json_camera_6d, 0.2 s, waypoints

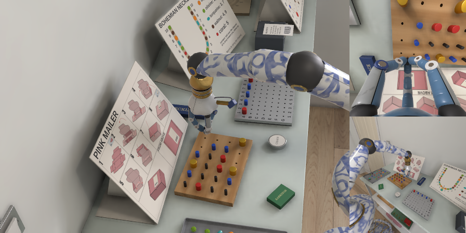R 96 37 1598, 10 72 68, -69 54 -48, 4, tips 0 -11 146, 8 5 146, -8 4 146. Camera 2017, -10 -73 -67
{"arm": {"position": [0.096, 0.037, 1.598], "rotation": [0.720, 0.424, -0.549, -0.687, 0.545, -0.481], "gripper": 0.004, "thumb": [0.000, -0.011, 0.146], "index": [0.008, 0.005, 0.146], "middle": [-0.008, 0.004, 0.146]}}

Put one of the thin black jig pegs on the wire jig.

{"arm": {"position": [0.128, 0.004, 1.618], "rotation": [0.720, 0.422, -0.551, -0.687, 0.546, -0.480], "gripper": 0.000, "thumb": [0.000, -0.001, 0.141], "index": [-0.005, -0.003, 0.138], "middle": [0.006, -0.003, 0.138]}}
